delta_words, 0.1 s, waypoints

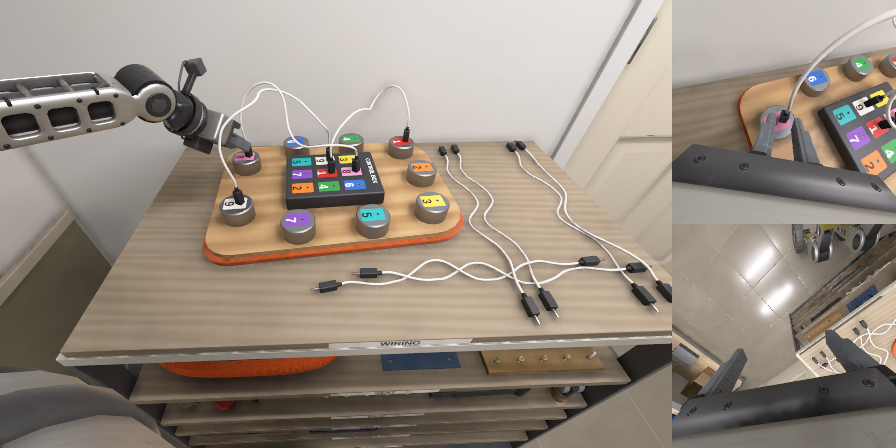R 475 133 22, 0 100 0, -90 0 44, 110. L -199 314 569, 32 71 62, 89 0 -46, 23. Base. Head 26 44. Camera 425, 0 69 73, 100 0 0

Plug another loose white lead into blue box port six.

R right 0 L left 2 up 90 near 28 tipnear 19 ccw 12 B500500500 E498500
